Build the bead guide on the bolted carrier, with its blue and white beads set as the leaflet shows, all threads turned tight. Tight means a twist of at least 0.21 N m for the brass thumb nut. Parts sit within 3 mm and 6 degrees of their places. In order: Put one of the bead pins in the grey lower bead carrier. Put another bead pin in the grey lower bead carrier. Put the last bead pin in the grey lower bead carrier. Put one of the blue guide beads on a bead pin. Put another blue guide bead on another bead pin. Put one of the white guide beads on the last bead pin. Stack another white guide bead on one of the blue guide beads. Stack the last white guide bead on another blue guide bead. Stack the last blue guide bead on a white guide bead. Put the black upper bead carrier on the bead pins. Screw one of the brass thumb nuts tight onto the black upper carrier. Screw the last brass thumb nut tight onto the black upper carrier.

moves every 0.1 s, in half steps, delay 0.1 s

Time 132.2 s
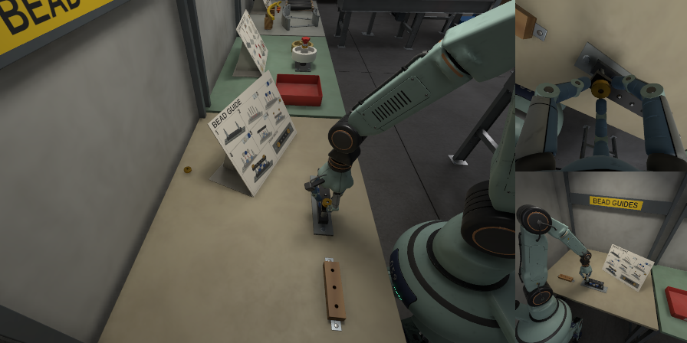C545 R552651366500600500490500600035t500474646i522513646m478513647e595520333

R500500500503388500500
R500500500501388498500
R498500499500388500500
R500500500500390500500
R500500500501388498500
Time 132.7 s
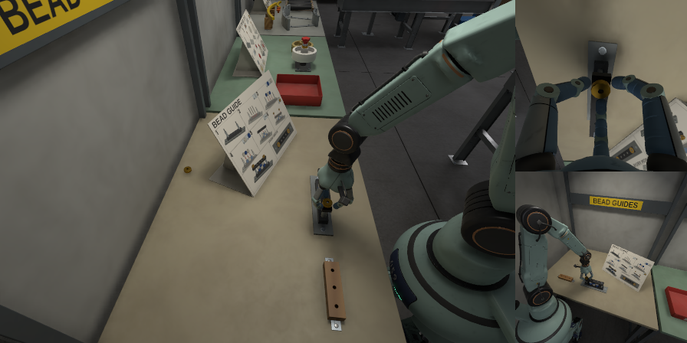C545 R552652366500600500409500541035t500474646i522513646m478513647e595520333

R500500500501390498500
R500500500500390500500
R500500500500390500500
R500500500500388500500
R500500500500390500500
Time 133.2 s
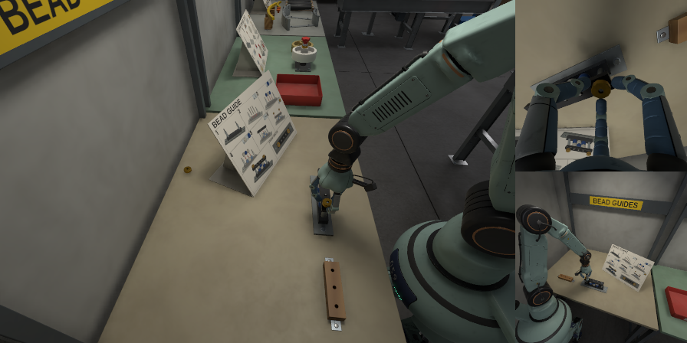C545 R552652366500600500419500441035t500474646i522513646m478513647e595520333

R500500500501390498500
R500500500501388498500
R500500500500390500500
R500500500500388500500
R500500500502390501500
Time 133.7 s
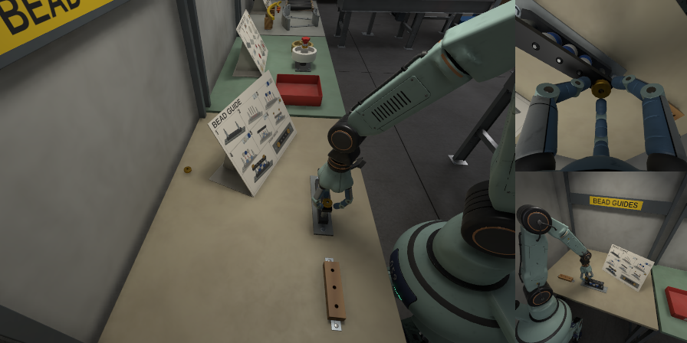C545 R552652366500600500509500400035t500474646i522513646m478513647e595520333

R500500500502394501500
R500500500500434500500
R500500500
hold
hold
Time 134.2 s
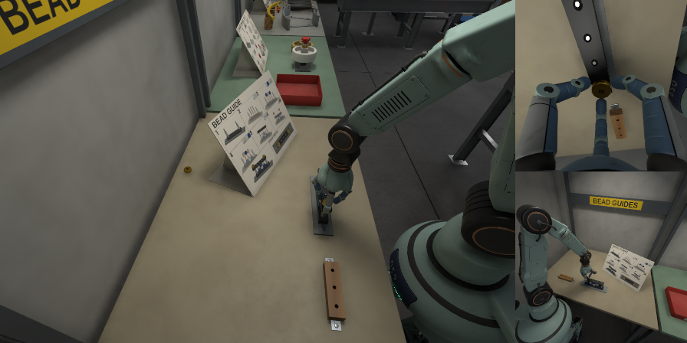C545 R552652366500600500565500424035t500474646i522513646m478513647e595520333

R500500500500504500500t500504500i496498500m504497500
R500500500500508500500
R500500500500512500500t500504500i496498500m504497500
R500500500500522500500t500504500i496498500m505498500
R500500500500554500500t500505500i496497500m501500500
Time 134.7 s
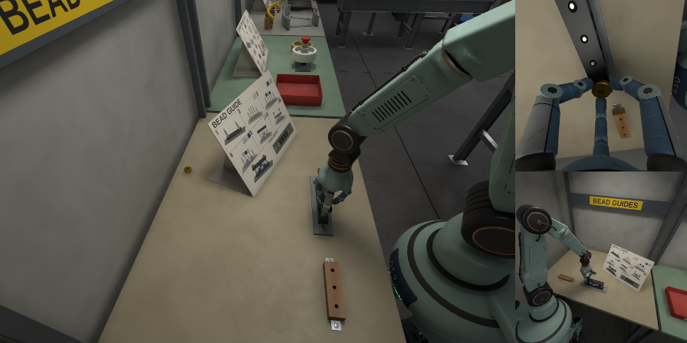C545 R552652366500600500559500419028t500478646i519511647m481511647e595520333

R500500500500586500500t500504498i495497497m506496497
R500500500500600500500t500510495i485492492m514490492
R500500500500602500500t500517491i477488486m522485486
R500500500500604500500t500518491i476488486m523485485
R500498500499602502500i477488486
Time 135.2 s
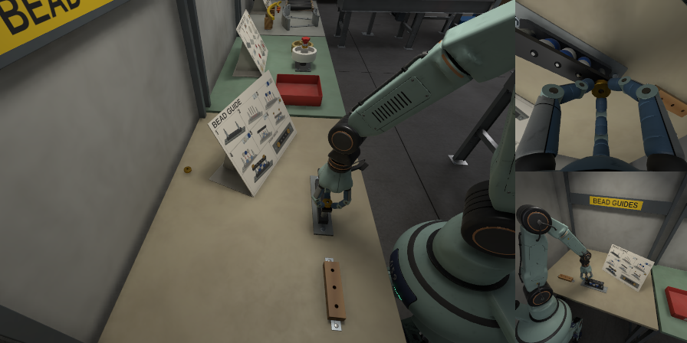C545 R552652366500600500480500402023t500480646i517509646m483510646e595520333

R500498500499602502500
R500498500500602500500
R500498500500604500500
R500498500499602502500
R500498500499602502500
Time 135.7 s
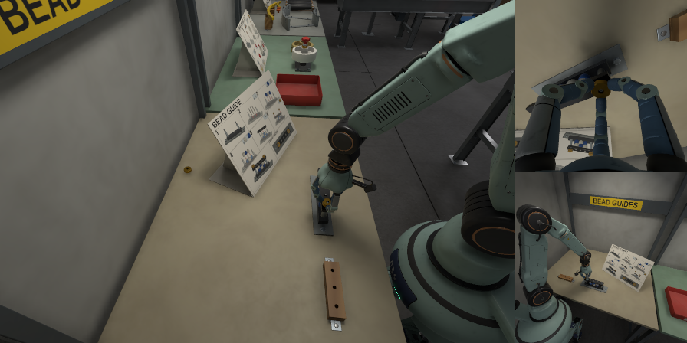C545 R552652366500600501408500460023t500480646i517509646m483510646e595520333

R500498500498600499500
R500498500498586499500
R500498500500572500500
R501498498500564500500
R501498498499562502500t500518491i476491486m520484486
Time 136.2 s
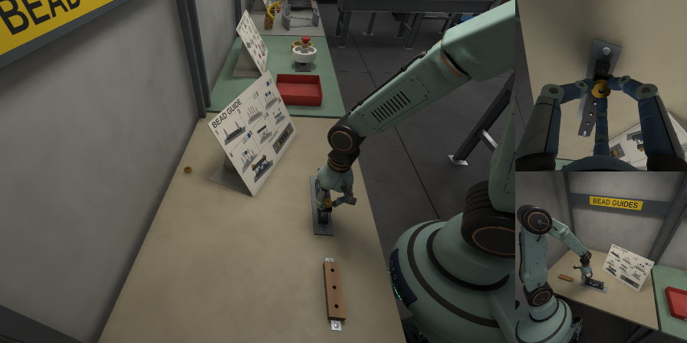C545 R552652366500600500408500539023t500480646i518508646m485511646e594520333

R500498500499562502500
R498498499500562500500
R498498499500562500500i474493486m518482486
R500498500500562500500
R500498500500562500500
